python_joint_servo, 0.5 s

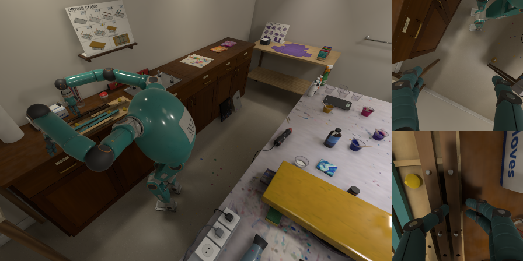R joints 119 33 -80 57 100 -92 80, 613 -42 184, -1 -1 -100, 86 -51 0, 30, tips 0 -24 146, 12 23 146, -12 23 147. L joints 97 132 -46 122 -53 104 -155, 276 424 343, 1 0 -100, -100 0 -1, 126, tips 0 75 145, 12 -74 146, -12 -74 147. Torso joints 409. Base. Camera -396 893 1007, 11 -73 -67, -99 -16 0
right.servo_j([2.082, 0.584, -1.403, 0.991, 1.746, -1.605, 1.391])
right.gripper.move(0.030)
right.move_thumb(0.000, -0.024, 0.146)
right.move_index(0.012, 0.023, 0.146)
right.move_middle(-0.012, 0.023, 0.147)
left.servo_j([1.691, 2.304, -0.809, 2.121, -0.919, 1.822, -2.711])
left.gripper.move(0.126)
left.move_thumb(0.000, 0.075, 0.145)
left.move_index(0.012, -0.074, 0.146)
left.move_middle(-0.012, -0.074, 0.147)
torso.move(0.409)
base.move(0.000, 0.000, 0.000)

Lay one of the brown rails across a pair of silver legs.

right.servo_j([2.079, 0.565, -1.399, 0.908, 1.735, -1.612, 1.324])
right.move_middle(-0.012, 0.023, 0.146)
left.move_index(0.012, -0.074, 0.147)
